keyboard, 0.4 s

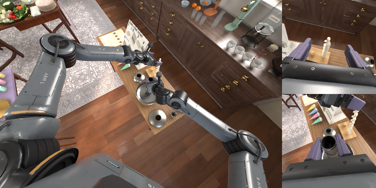R 64 581 330, -22 58 79, 96 0 27, 39. L 115 589 515, 68 58 45, 55 0 -83, 94. Head 25 69. Camera 1697, 0 93 36, 100 0 0

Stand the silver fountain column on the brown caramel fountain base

R> f8 x10
